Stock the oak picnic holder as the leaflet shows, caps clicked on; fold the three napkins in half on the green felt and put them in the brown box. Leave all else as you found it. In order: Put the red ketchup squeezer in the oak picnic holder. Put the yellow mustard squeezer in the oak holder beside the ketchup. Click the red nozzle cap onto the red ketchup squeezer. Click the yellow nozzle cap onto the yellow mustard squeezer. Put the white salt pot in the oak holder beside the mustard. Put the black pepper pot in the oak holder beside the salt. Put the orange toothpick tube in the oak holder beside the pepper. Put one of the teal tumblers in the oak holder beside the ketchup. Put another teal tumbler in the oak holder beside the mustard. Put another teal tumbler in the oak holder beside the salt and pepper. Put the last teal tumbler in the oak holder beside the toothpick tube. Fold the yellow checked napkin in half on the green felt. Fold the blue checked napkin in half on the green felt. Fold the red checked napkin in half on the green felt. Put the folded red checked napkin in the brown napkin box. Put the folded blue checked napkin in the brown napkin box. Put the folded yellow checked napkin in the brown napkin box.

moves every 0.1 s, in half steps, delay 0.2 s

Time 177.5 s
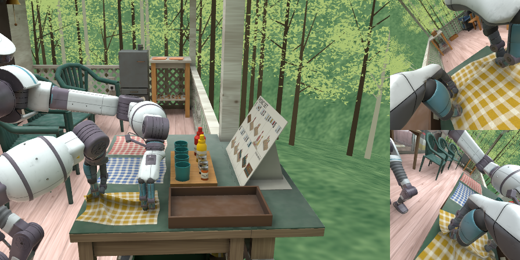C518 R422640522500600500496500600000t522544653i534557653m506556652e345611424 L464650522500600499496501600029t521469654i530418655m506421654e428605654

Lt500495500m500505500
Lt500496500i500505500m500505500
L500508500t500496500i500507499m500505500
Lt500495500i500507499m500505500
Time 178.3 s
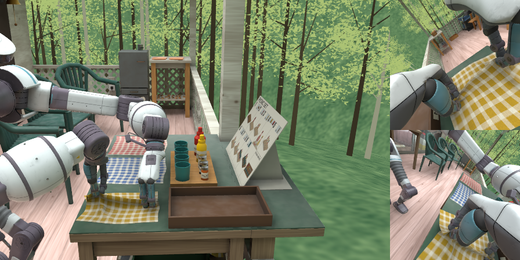C518 R422640522500600500496500600000t522544653i534557653m506556652e345611424 L464650522500600499496501600005t521458653i530431655m506434655e428605654

Lt500494500i500507499
Lt500493500m500501500
L500508502t500492498i499505498m500503499
Lt501481493i499514494m501508496
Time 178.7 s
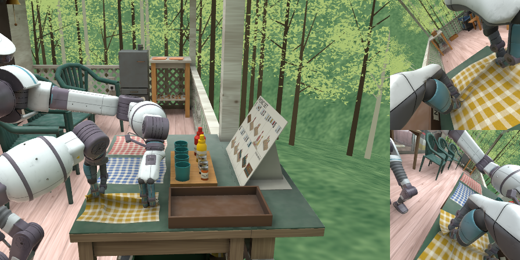C518 R422640522500600500496500600000t522544653i534557653m506556653e345611424 L464650522500600499496501600000t522455654i530436656m506437655e428605654

L500508502t503470488i498521491m501511494
Lt504467486i498523490m501511494
L500506500
Li494520491
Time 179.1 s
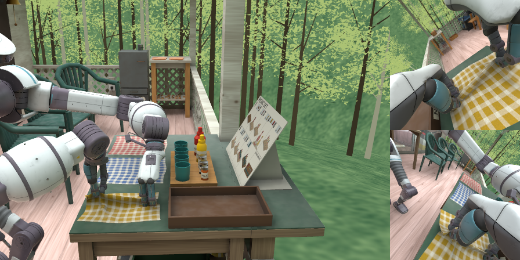C518 R422640522500600500496500600000t522544653i534557653m506556653e345611424 L464650522500600499496501600000t522454654i534438655m506440654e428605654

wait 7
L502508502
hold
hold
L502506500
hold
hold
hold
hold
hold
hold
L502508502
hold
hold
L502506500
hold
hold
R500498500 L502502502
R500494502 L502498502
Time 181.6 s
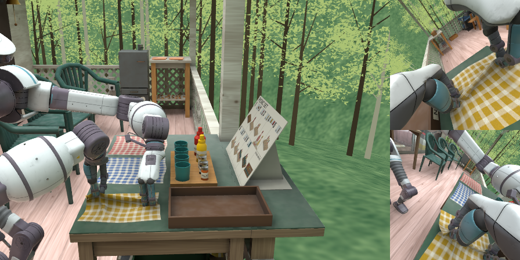C518 R422640522500600500496500600000t522544653i534557653m506556653e345611424 L464650522500600499496501600000t521455654i532439655m506441654e428605654

R500490502 L502490502
R499486504500502500500 L503480504
R499482504e502486498 L503470504
R499478506 L505466503
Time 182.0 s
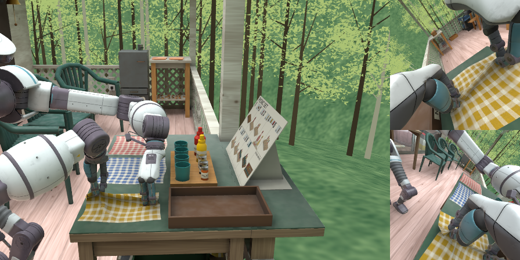C518 R422638523500600500496500600000t522544653i534557653m506556653e346610424 L464648523500600499496500600000t521454654i532438655m506441654e428604654

R499474508 L505462503
R499474508 L503462506
R500474510 L503462508
R498474511 L504462509
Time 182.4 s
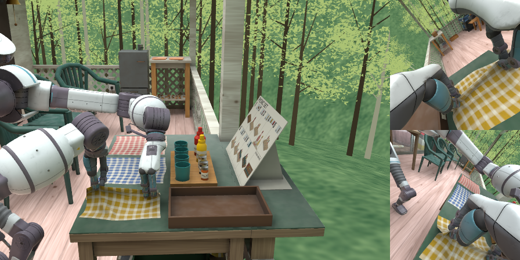C518 R422632524500600500497500600000t522544653i534557653m506556653e348607424 L465640523500600499496501600000t521454654i532438655m506441654e428601654

R498474511 L503462514e502476510
R500474510 L503462514
R500474510 L501462514
R500474510 L503462516
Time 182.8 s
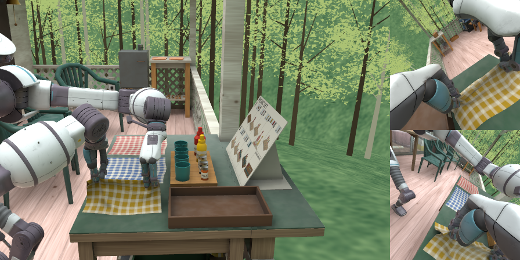C518 R422627526500600500497500600000t522544653i534557653m506556653e350606426 L465632526500600499496501600000t521454654i532438655m506441654e428597656

R500476510e509484503 L503464516
R500476510 L503464516
R500476510 L503464514
R498478511 L503468514
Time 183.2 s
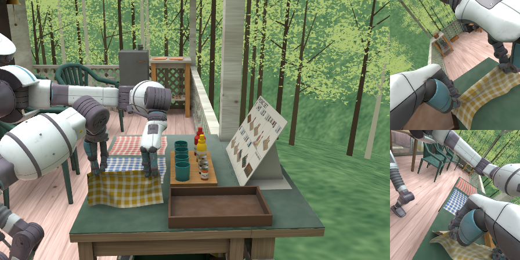C518 R422621529500600500497500600000t522544653i534557653m506556653e352603427 L466623529500600499496501600000t521454654i532438655m506441654e428593658

R499480506 L502474512
R499484504 L502480510
R499490504 L501486506
R498496502 L503492504
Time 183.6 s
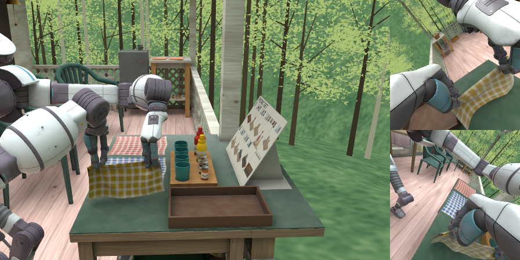C518 R422617530500600500497500600000t521544653i534557653m506556653e354601428 L466617532500600499496501600000t521454654i532438655m506441654e428591660

L502496502
hold
hold
hold
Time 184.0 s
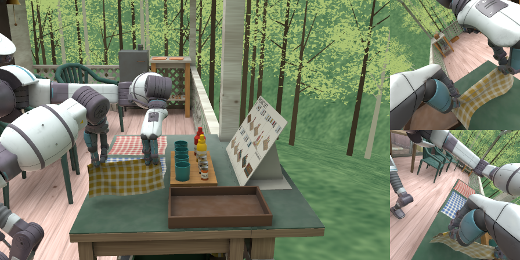C518 R421616531500600500497500600000t521544653i534557653m506556653e355601428 L466616532500600499496501600000t521454654i532438655m506441654e428590660

hold
hold
hold
hold
